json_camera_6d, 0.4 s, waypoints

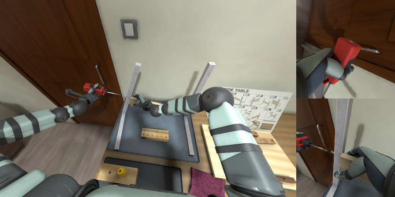R -110 19 665, -88 22 43, 7 -83 55, 50, tips 13 8 105, 17 71 105, 3 70 105, -10 72 102. L -318 -84 637, 39 -85 36, 32 -25 -92, 9, tips 17 -26 101, 18 -51 104, 3 -45 100, -11 -53 101. Base. Head 6 48. Camera 699, 0 -67 -74
{"right": {"position": [-0.110, 0.019, 0.665], "rotation": [-0.477, -0.512, -0.714, 0.067, -0.832, 0.551], "gripper": 0.050, "thumb": [0.013, 0.008, 0.105], "index": [0.017, 0.071, 0.105], "middle": [0.003, 0.070, 0.105], "ring": [-0.010, 0.072, 0.102]}, "left": {"position": [-0.318, -0.084, 0.637], "rotation": [-0.865, -0.470, -0.173, 0.318, -0.248, -0.915], "gripper": 0.009, "thumb": [0.017, -0.026, 0.101], "index": [0.018, -0.051, 0.104], "middle": [0.003, -0.045, 0.100], "ring": [-0.011, -0.053, 0.101]}, "base": [0.000, 0.000, 0.000], "head": [0.097, 0.835]}

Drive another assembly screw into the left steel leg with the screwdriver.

{"right": {"position": [-0.112, 0.018, 0.664], "rotation": [-0.477, -0.509, -0.716, 0.065, -0.833, 0.549], "gripper": 0.050, "thumb": [0.012, 0.008, 0.105], "index": [0.017, 0.071, 0.105], "middle": [0.004, 0.071, 0.105], "ring": [-0.010, 0.071, 0.102]}, "left": {"position": [-0.316, -0.083, 0.637], "rotation": [-0.866, -0.473, -0.162, 0.309, -0.251, -0.917], "gripper": 0.000, "thumb": [0.021, -0.061, 0.083], "index": [0.015, -0.018, 0.087], "middle": [0.003, -0.044, 0.099], "ring": [-0.010, -0.048, 0.099]}, "base": [0.000, 0.000, 0.000], "head": [0.097, 0.835]}
